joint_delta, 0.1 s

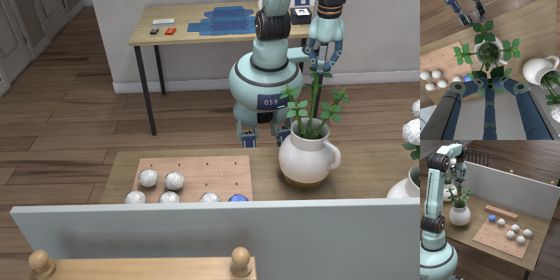R joints -1 8 88 1 77 -32, 453 8 453, -2 2 -100, 84 54 -1, 10, tips 0 -12 147, 11 6 147, -12 7 146. Torso joints 285. Base. Camera 1308 -394 930, -78 6 -63, 13 99 -6

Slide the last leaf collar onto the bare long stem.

R499493512500494503490t501510495i484492491m513493493 B500500500
